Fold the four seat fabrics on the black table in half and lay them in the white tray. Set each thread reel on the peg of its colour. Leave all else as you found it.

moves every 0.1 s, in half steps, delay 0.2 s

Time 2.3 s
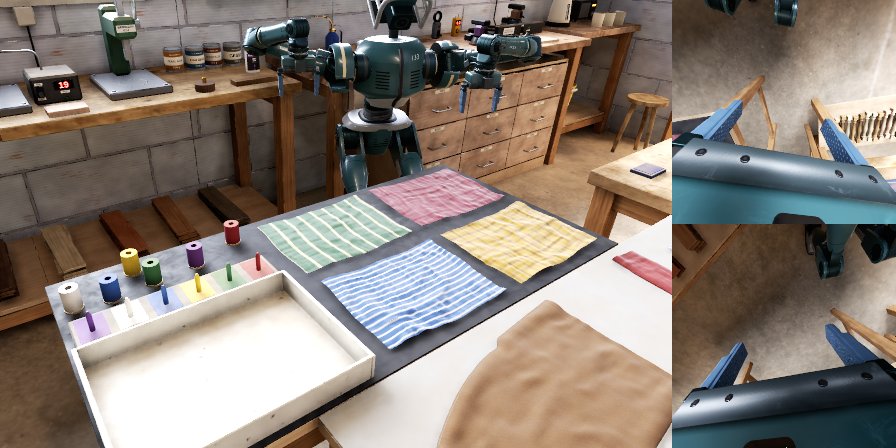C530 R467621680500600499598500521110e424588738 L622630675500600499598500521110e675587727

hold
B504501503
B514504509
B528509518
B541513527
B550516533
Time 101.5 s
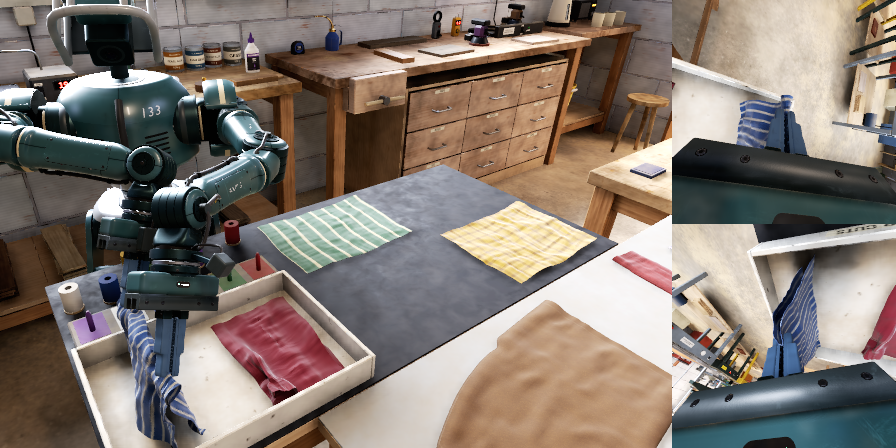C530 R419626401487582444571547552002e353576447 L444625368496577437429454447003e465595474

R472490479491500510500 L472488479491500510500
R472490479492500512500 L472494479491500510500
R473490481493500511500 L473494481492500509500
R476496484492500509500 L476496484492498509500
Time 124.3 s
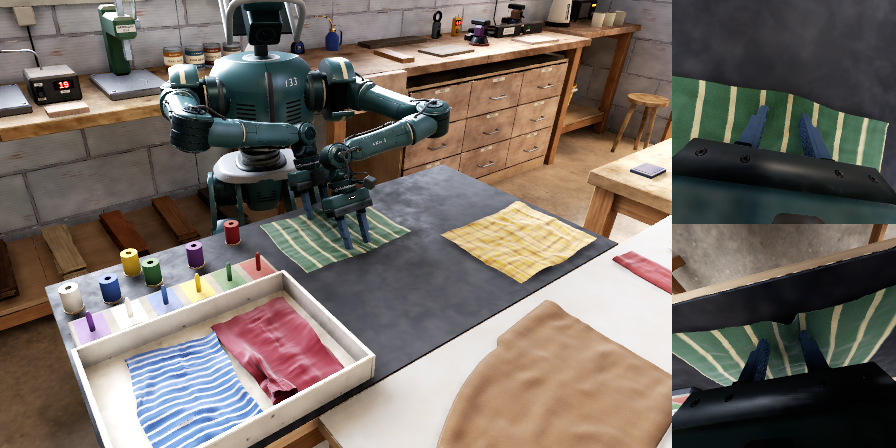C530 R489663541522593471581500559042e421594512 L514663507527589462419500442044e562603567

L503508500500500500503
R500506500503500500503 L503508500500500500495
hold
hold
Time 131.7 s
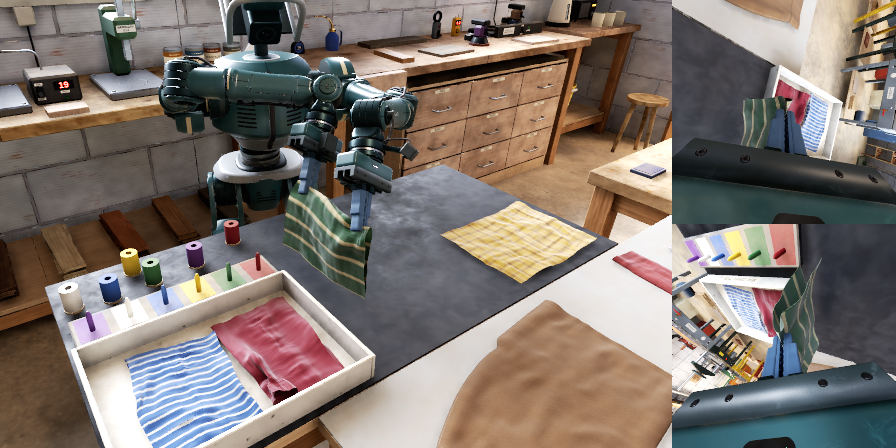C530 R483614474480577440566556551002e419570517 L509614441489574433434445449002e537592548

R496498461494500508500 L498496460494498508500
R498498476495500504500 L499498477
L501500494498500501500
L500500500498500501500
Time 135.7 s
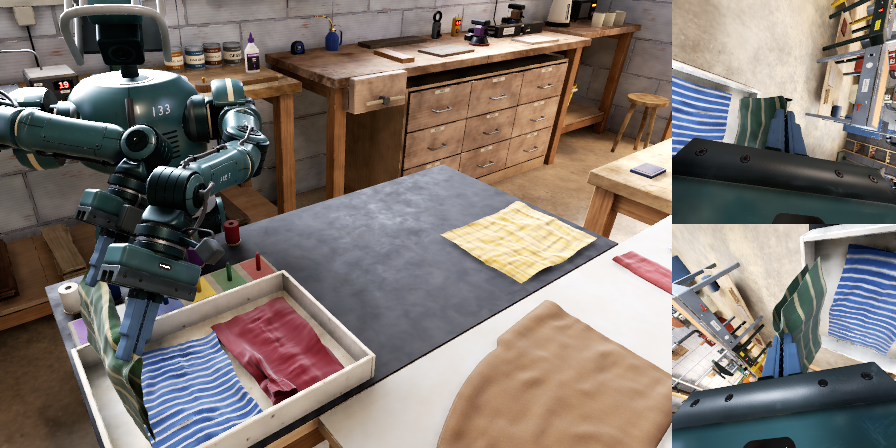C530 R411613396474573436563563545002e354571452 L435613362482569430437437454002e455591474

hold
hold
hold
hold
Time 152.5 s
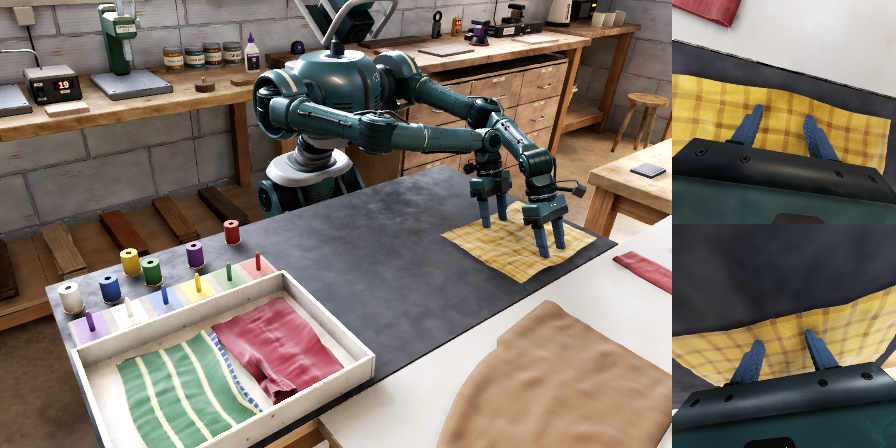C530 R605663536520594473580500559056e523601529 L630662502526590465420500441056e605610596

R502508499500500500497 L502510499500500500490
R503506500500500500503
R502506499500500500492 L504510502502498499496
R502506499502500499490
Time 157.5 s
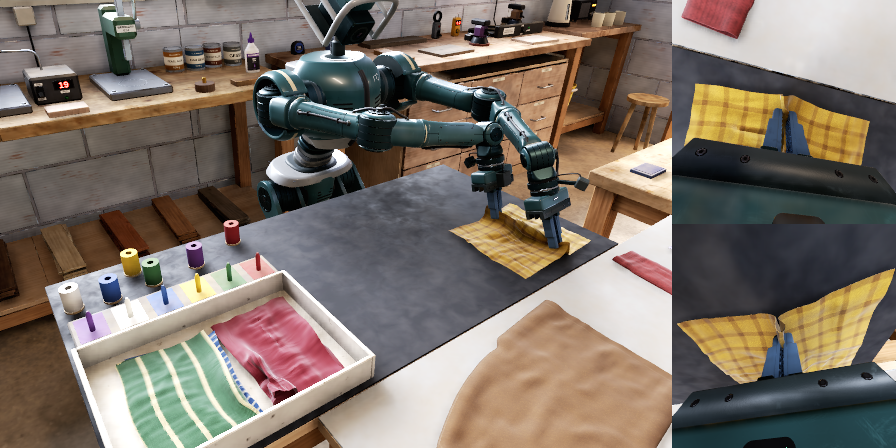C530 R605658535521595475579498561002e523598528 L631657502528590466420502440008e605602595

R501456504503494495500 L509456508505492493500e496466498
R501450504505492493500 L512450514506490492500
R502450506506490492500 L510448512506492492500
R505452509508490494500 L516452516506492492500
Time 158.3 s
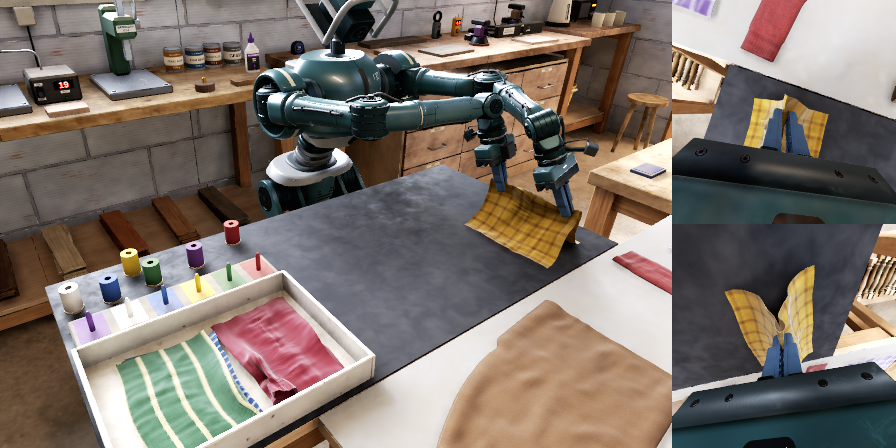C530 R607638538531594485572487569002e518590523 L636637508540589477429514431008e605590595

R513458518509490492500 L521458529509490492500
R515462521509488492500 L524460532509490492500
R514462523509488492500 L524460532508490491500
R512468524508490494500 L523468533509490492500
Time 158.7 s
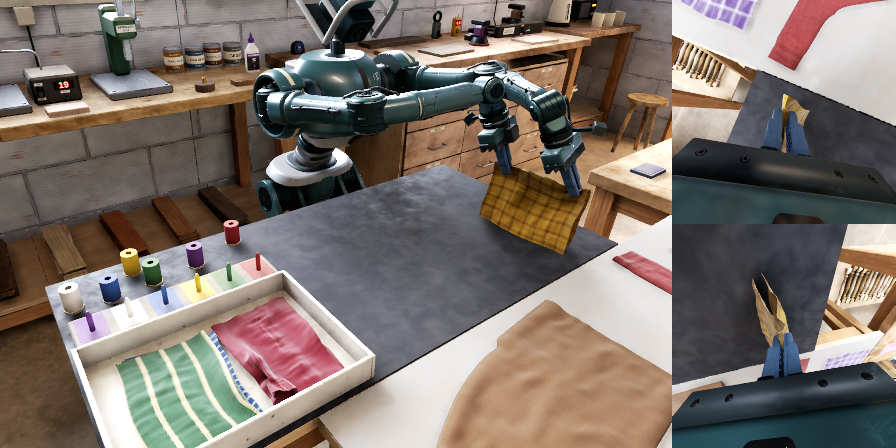C530 R609628542538592494565478573002e517586523 L640627514546588486435522427008e605585596

R509478524508494494500 L517478533508492494500e502480509
R509482526509494492500 L517484536508492494500
R508482532509492492500 L517482543509492492500
R509480536511490491500 L520480549512490493500
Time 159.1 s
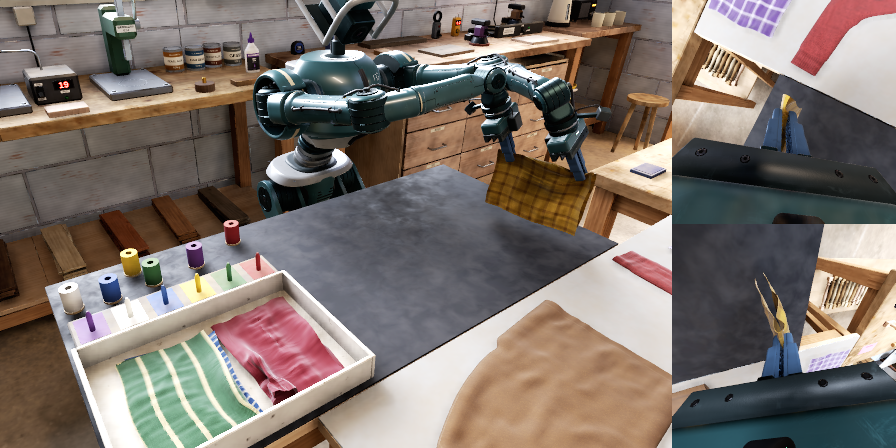C530 R611622547543590502559470575002e518585524 L645621521551586495442530425008e605580598

R511480538514490491500 L521478550512490493500
R512478537514490491500 L520478549511490491500
R511480535511490491500 L520478549511490491500
R510480534509490492500 L516482544512492493500
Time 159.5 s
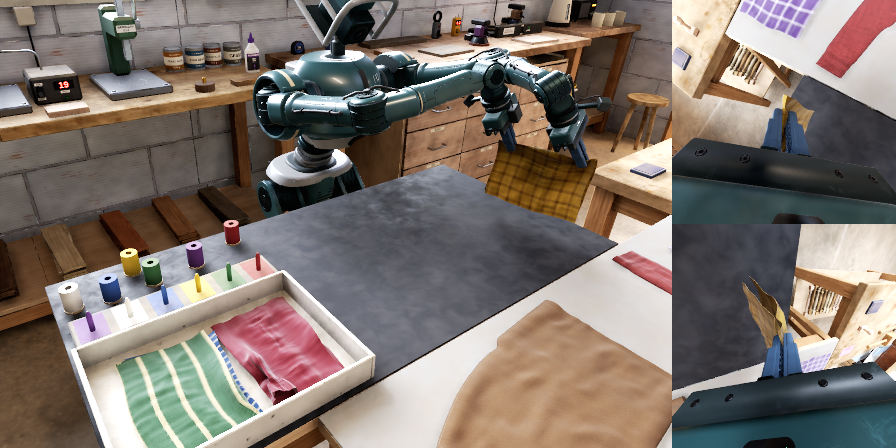C530 R614617555548587513551460576002e518586524 L649616532556582505449540424008e608577603

R507484528508492494500 L515484537511492494500
R505490519506496495500 L510490525
L503496510502498499500
L501500502
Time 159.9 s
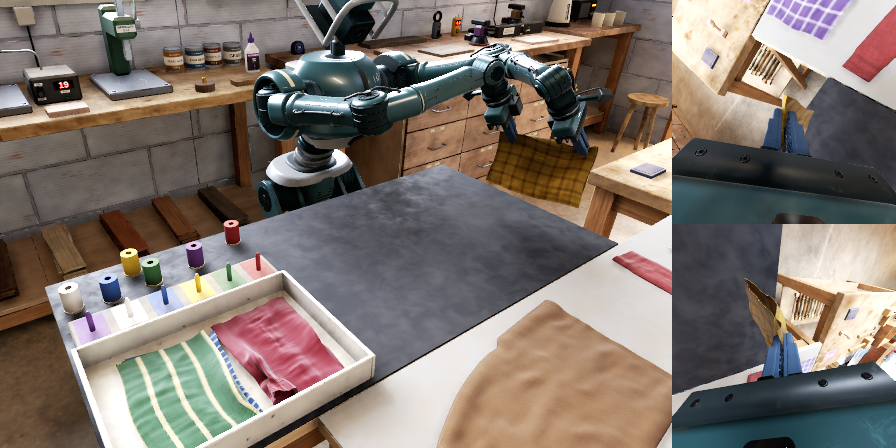C530 R616613561552583522544453576002e519587525 L652612541560579515456548424008e610575607

hold
hold
hold
hold
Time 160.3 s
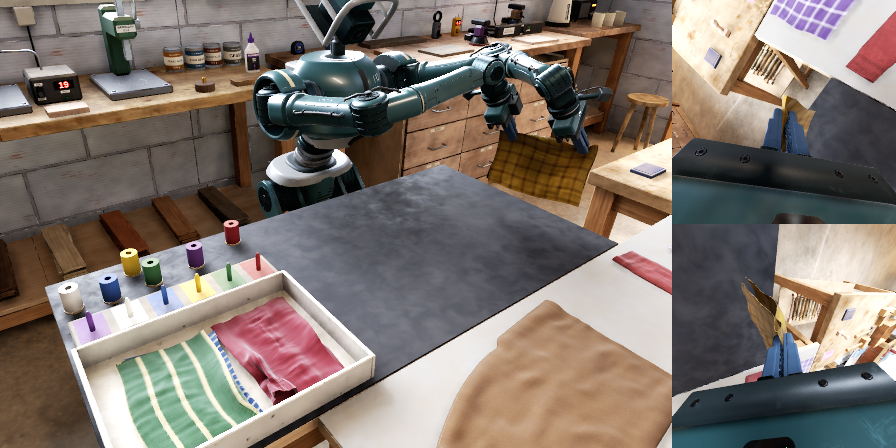C530 R616613562552582523543452576002e519587525 L653612542560578516457548424008e610574607

hold
hold
hold
B500499499
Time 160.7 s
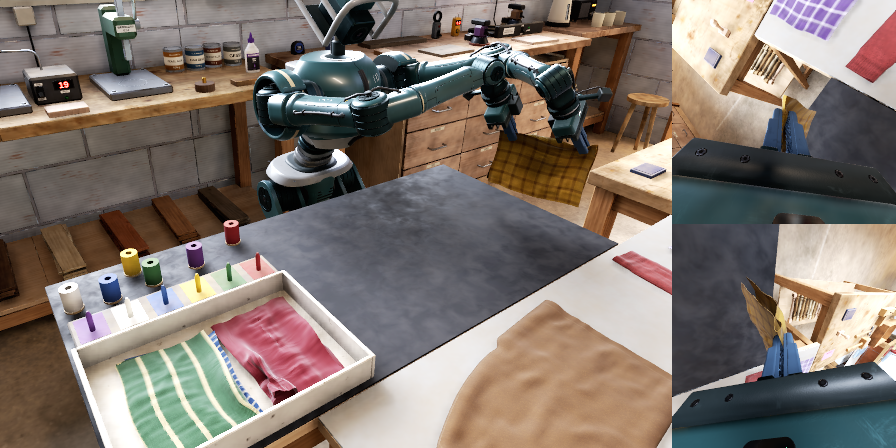C530 R616613562552582523544452576002e519587525 L653612542560578515457548424008e610574607

B500496498
B500492496
B501488493
B501484491
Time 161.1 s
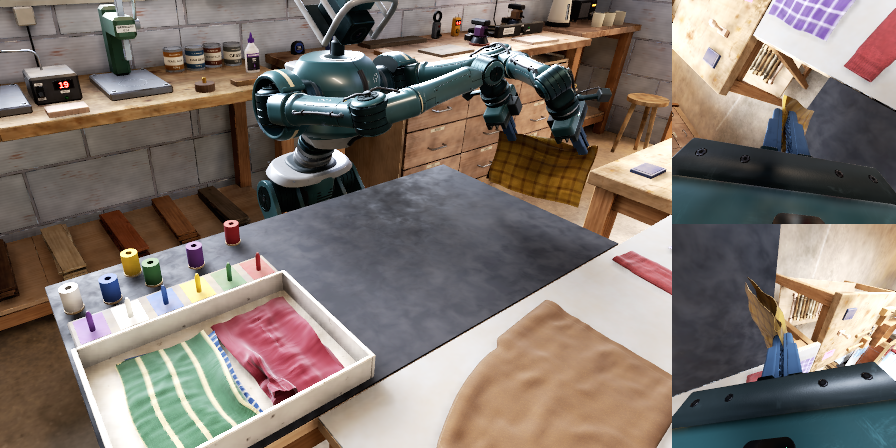C530 R615613561552582522544452576002e519587525 L652612540560578515456548424008e610574606

B501479489
B501476487
B501473485
B501470483
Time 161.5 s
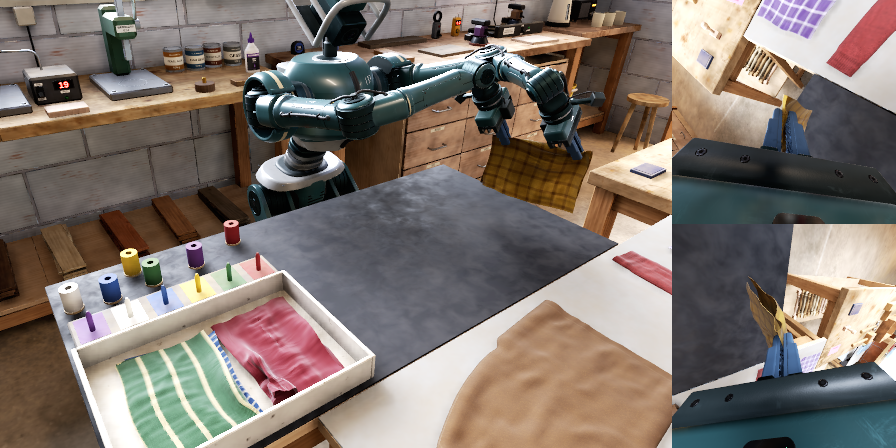C530 R607613552553582521546452575002e511587519 L643612531561578513454548425008e604574599

B501467482
B501465481
B501464480
B501464480
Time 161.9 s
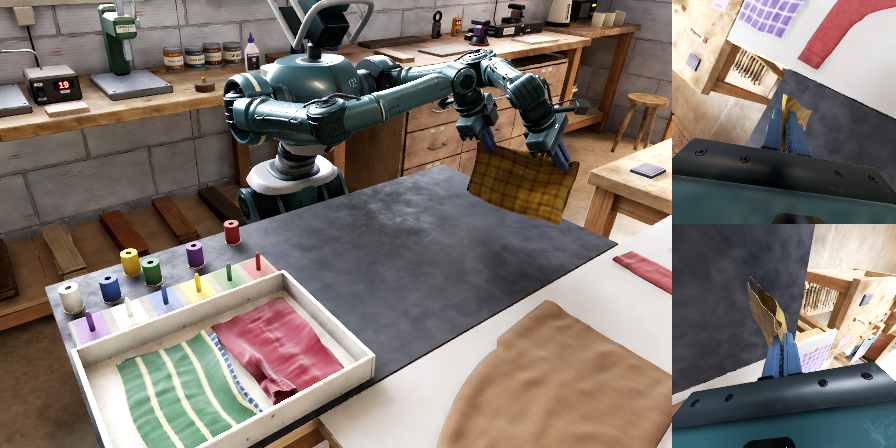C530 R593613537554582518550452572002e496587510 L628612514561578510450548428008e593574585

B502463480
B502463479
B501463479
B501464480
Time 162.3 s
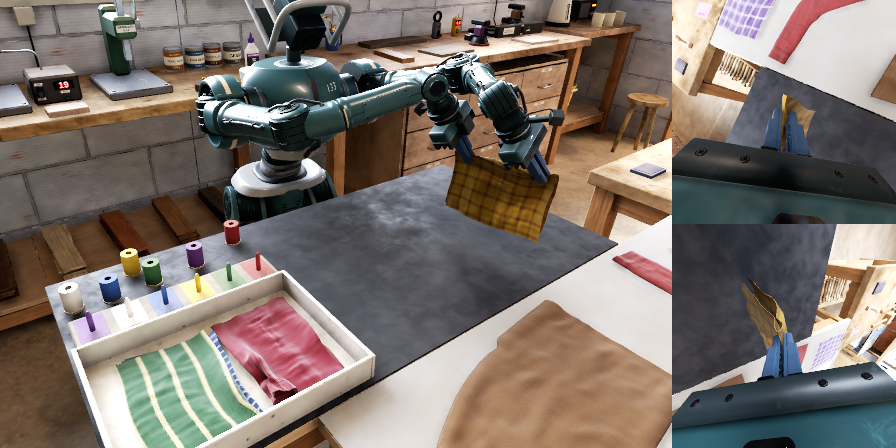C530 R576613520555582515554452569002e477587500 L609612495562578506446548431008e579574568

B501466482
B501468483
B501470484
B501474485
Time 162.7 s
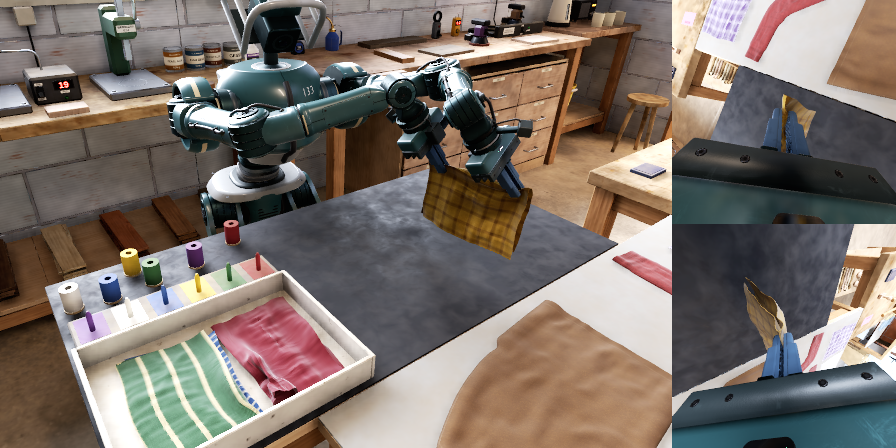C530 R558613505556582511558452565002e458587491 L589612478562578503442548434008e563574553

B501477487
B501480489
B501484491
B500489493
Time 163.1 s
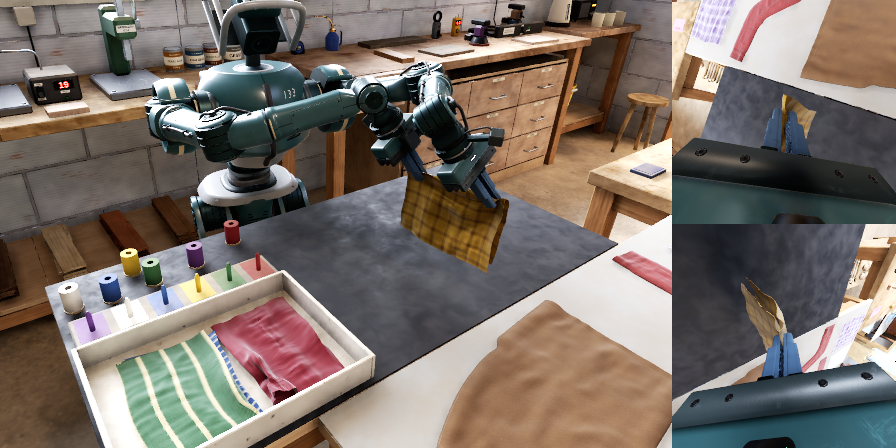C530 R544613495556582509561452563002e443587485 L575612467562578500439548437008e551574542

B500493496
hold
B501497499
B502493497
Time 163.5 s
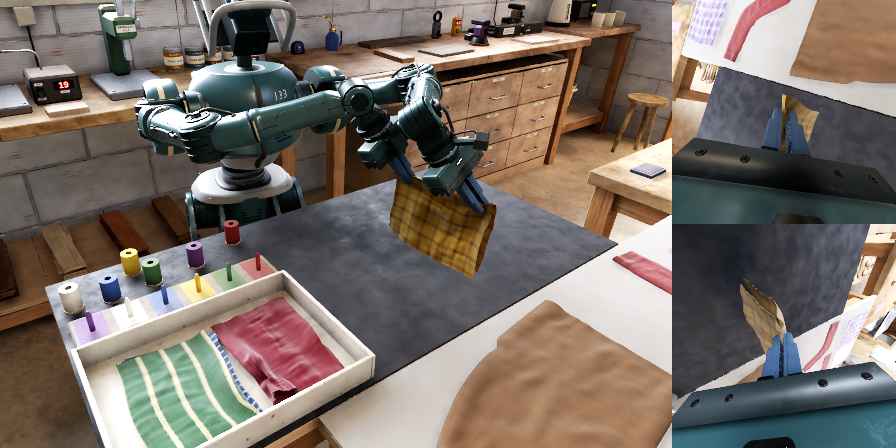C530 R539613492556582508562452562002e436587482 L569612462562578499438548438008e545574537

B503488495
B505483492
B506478490
B507474489
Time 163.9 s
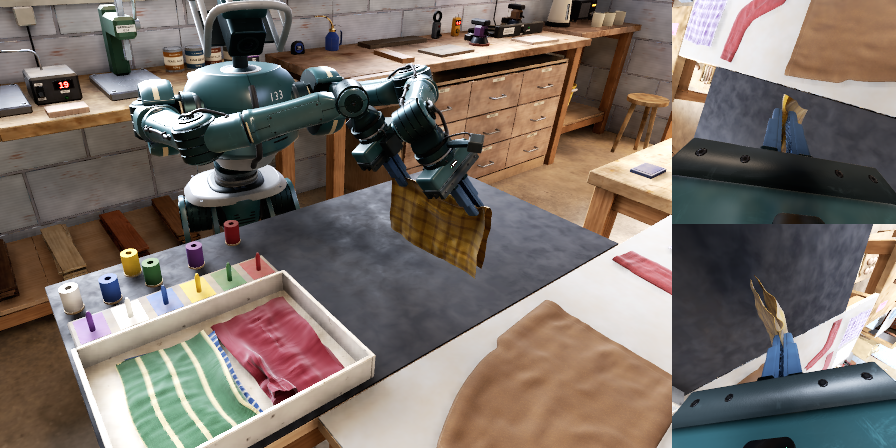C530 R535613488556582507563452561002e433587480 L565612459562578498437548439008e543574535

B508471488
B509468487
B509466485
B510464484
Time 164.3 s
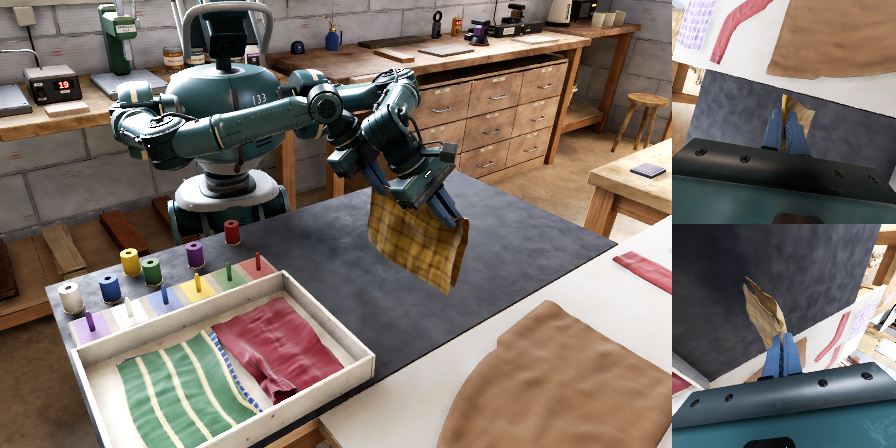C530 R522613477556582505565452559002e421587473 L551612447562578496435548441008e533574524

B510464484
B510464485
B509465485
B509466486
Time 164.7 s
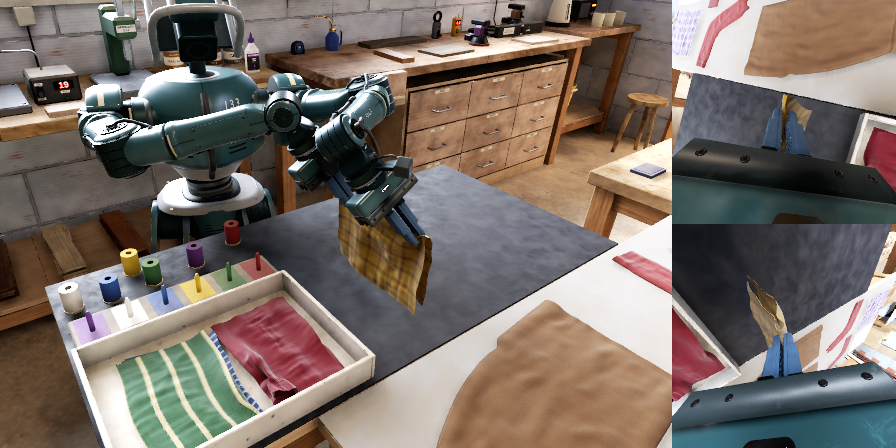C530 R504613463557582503568452556002e403587464 L532612431562578493432548444008e517574509

B508468487
B508472488
B507476489
B505480491
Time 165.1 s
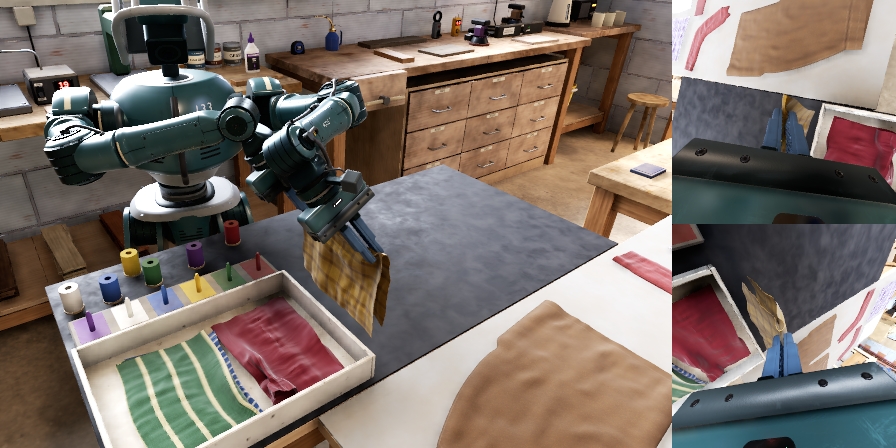C530 R488613451557582500570452553002e386587456 L513612418561578491430548447008e502574496

B504484493
B503489495
B502494498
hold
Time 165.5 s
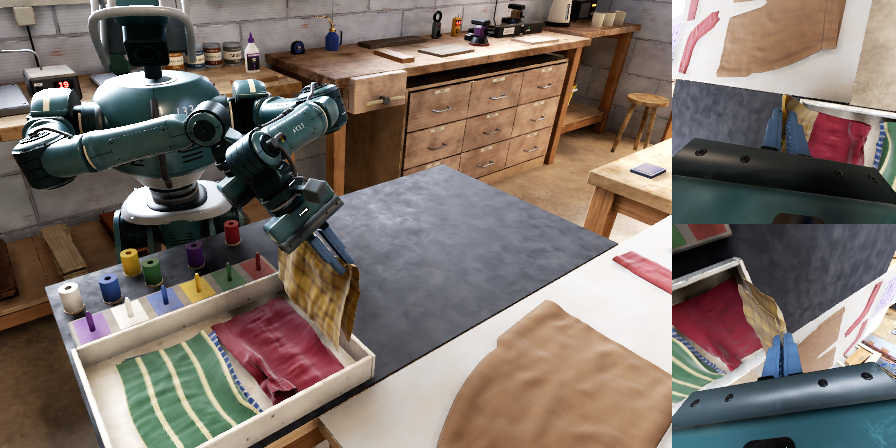C530 R477613444557582499571452551002e375587452 L502612410561578489429548449008e492574488

hold
hold
hold
hold
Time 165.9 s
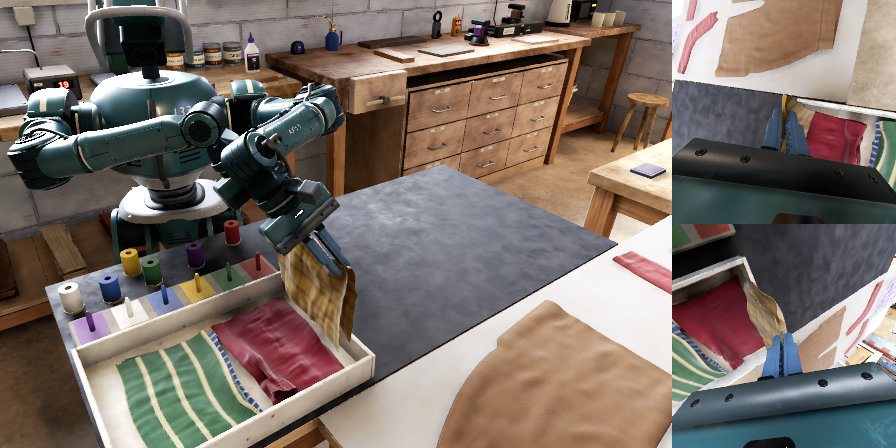C530 R477613444557582499571452551002e374587451 L502612410561578489429548449008e491574487

hold
hold
hold
hold
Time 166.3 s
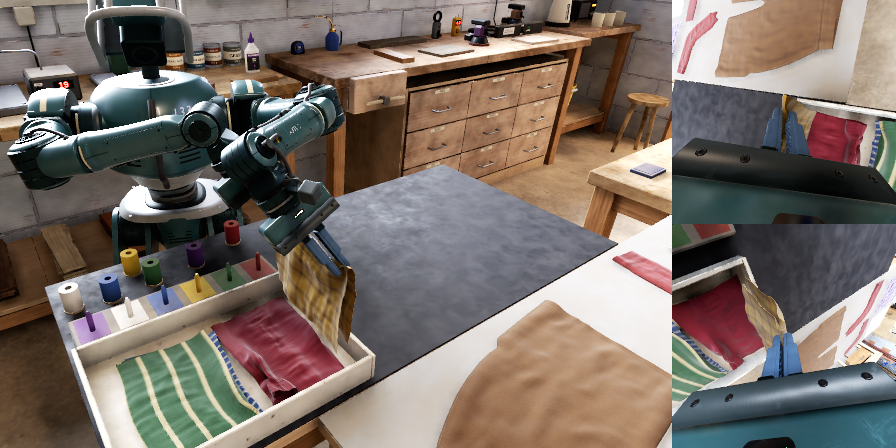C530 R477613443557582499571452551002e374587451 L502612410561578489429548449008e491574487

hold
hold
hold
R505522503502500499500 L505520503500500497500
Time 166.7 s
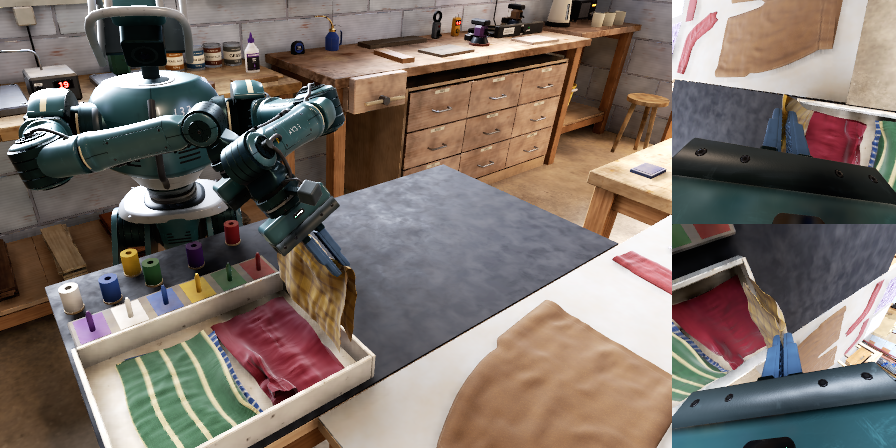C530 R477613443557582499571452551002e374587451 L502612410561578489429548449008e491574487

R511544507502500496500 L511540507
R511546504 L512544505
R504534502 L507534502
R503530503 L501530502
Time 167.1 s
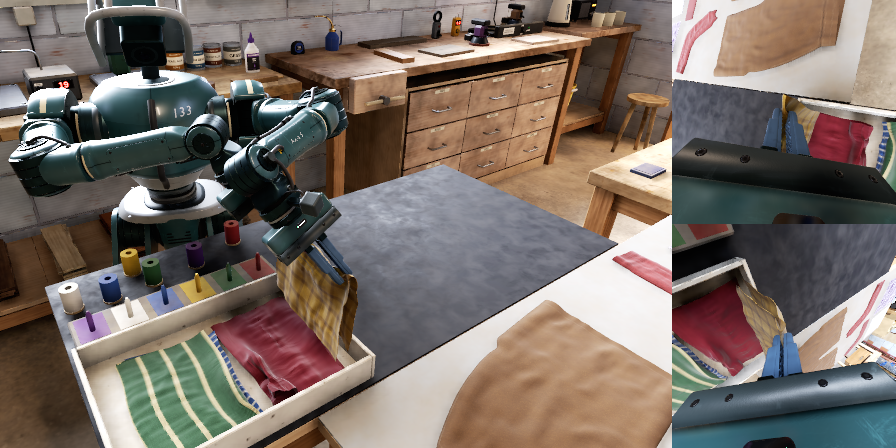C530 R478619444558581499571450550002e374590450 L503618411562578489429549449008e492576488

R501530502 L501530502
R496524498500500503500 L496524498
R489518493498500504500 L489518493497500503500
R488516492497500505500 L487514490497500505500
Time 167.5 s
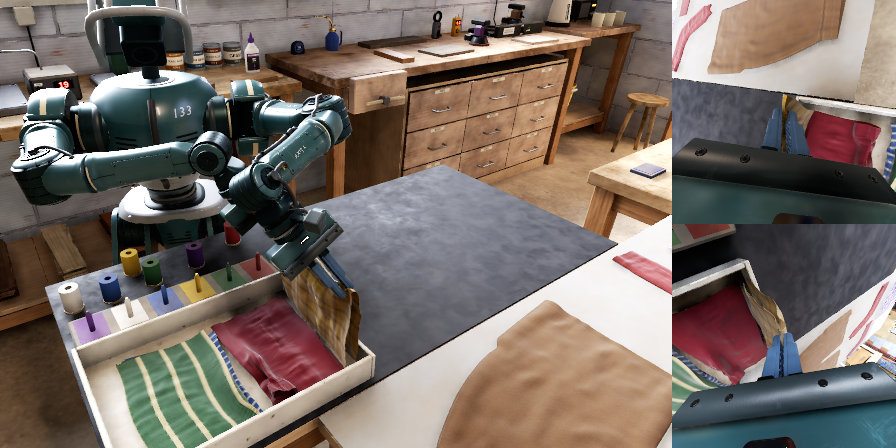C530 R479626444558581499571450551002e374594450 L504625411562578489429549449008e494580488

R488514492495500504500 L487514490497500505500
R485512489495500504500 L485514489
R481510487498500504500 L484512487497500503500
R481510487498500504500 L481510487497500505500
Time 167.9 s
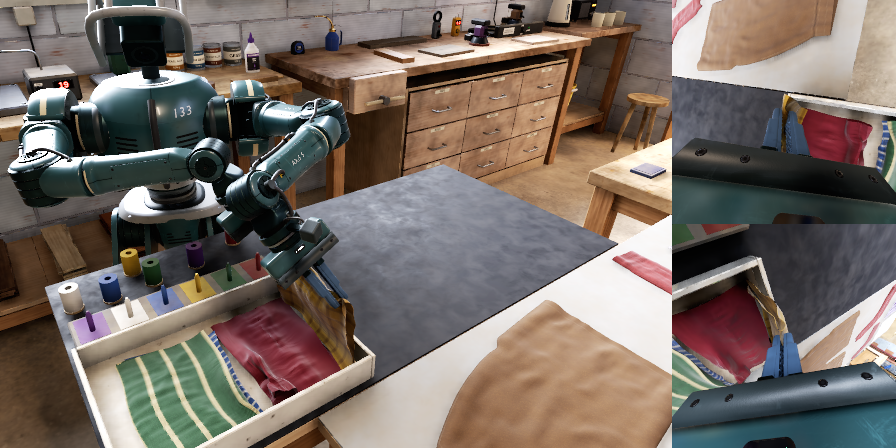C530 R476629443555583497572454552002e372595449 L501628409560579487428546448008e493582487

R481512487497500505500 L481510487497500505500
R480512485497500505500 L480510485495500504500
R479512484498500504500 L479512484495500504500
R477514485498500504500 L479514484498500504500
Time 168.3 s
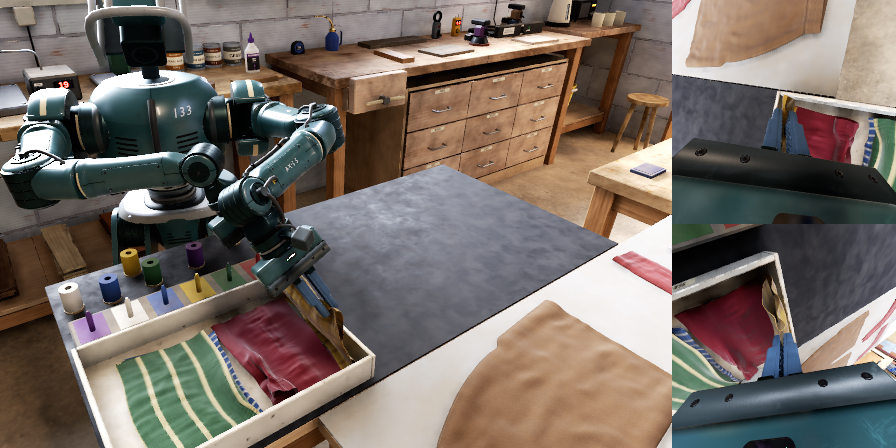C530 R472631440552585495574458553002e370595448 L497630406557581486427542447008e491583485

R477514485497500505500 L477514485498502504500
R479516484497500505500 L477516485495502504500
R479518484497500505500 L479520484495500504500
R477520482 L479522484498500504500
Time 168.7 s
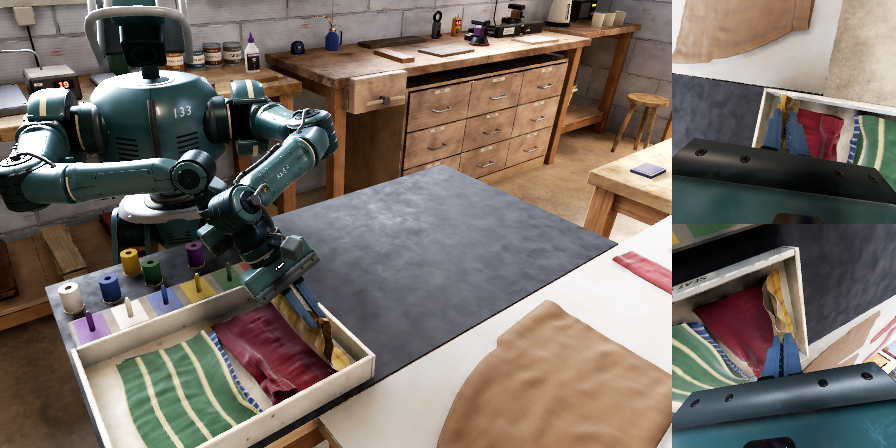C530 R467634436550587493575461554002e366596447 L492633403555582483425539446008e488585482

R479520484497500503500 L479520484498500504500e480508488
R478522487495500504500 L477520485497500505500e482504491
R480522485497500505500 L480522485
R481522487498500504500 L481522487497500503500
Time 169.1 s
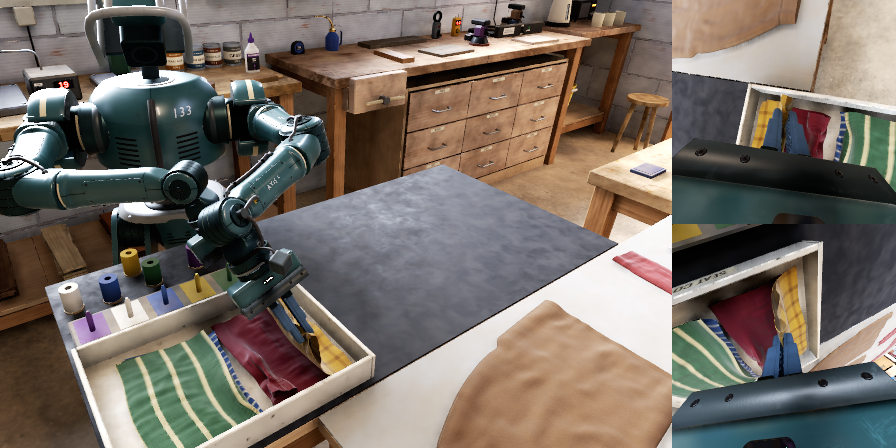C530 R462639433547588491576465555002e363597446 L487638399552583482424535445008e484588480

R481522487 L481522487497500503500
R481522487498500504500 L481522487497500503500
R481522487 L483524488498500504500
R484524487497500503500 L484522487498500504500
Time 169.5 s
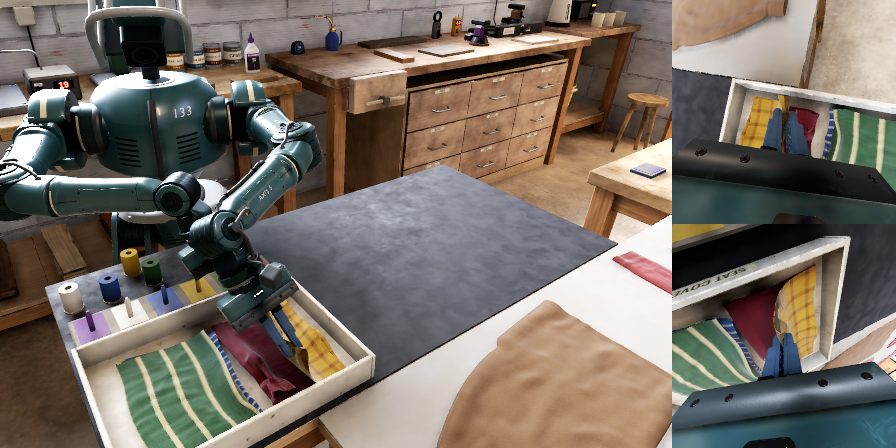C530 R458644430545589490577467555002e360599445 L483643396550584480423532444008e480590478

R484524487497500503500 L484522487497500503500
R480528485497500505500 L480528485497500503500
R477530485 L477532485497500503500
R478528487497500503500 L477528485497502503500
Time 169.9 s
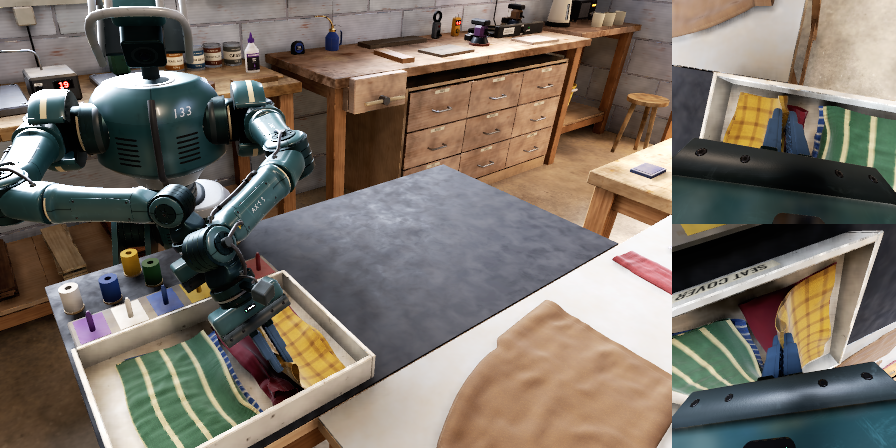C530 R454649427543590488577471556002e357601444 L479648393548585479423529444008e477594476

R481522487 L481522487497502503500
R491512492500500503500 L491512492
hold
R500500500
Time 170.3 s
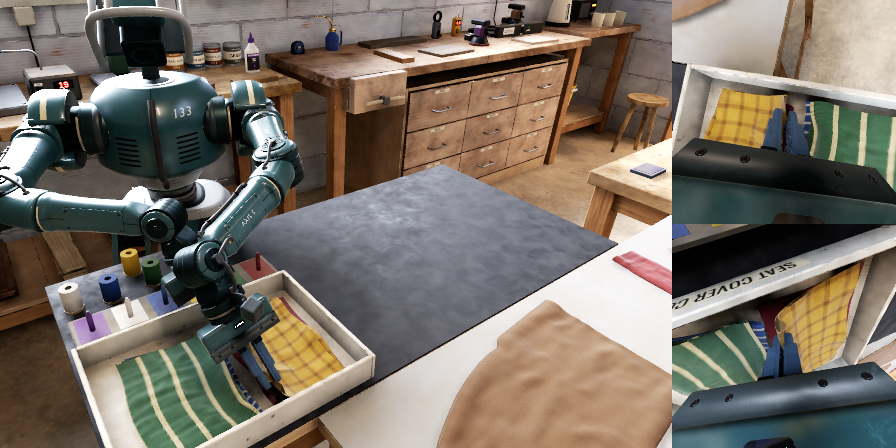C530 R450655424541590487578473557002e354604444 L475654390546586477422527444008e472598474

hold
L500500500
R500500500499500498510 L500500500501498502510
R500500500499500498507
R500500503500500500512
